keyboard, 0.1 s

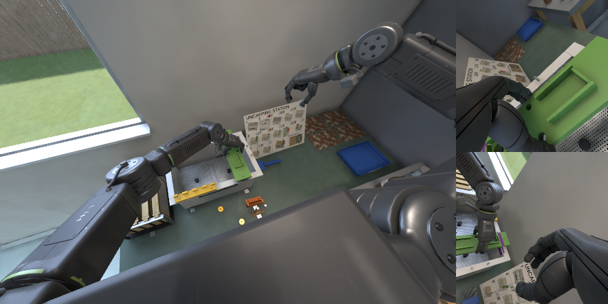R 215 318 396, 0 100 0, -81 0 58, 27, tips 12 19 104, 20 59 105, 5 59 105, -8 34 56, -18 33 50. L 23 614 389, -5 100 0, -95 -5 -31, 67, tips 13 -1 104, 20 -81 106, 5 -81 105, -9 -36 47, -19 -35 43. Base. Head -19 57. Camera 865, 0 84 54, 100 0 0

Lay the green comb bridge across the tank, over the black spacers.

L> f2 x15
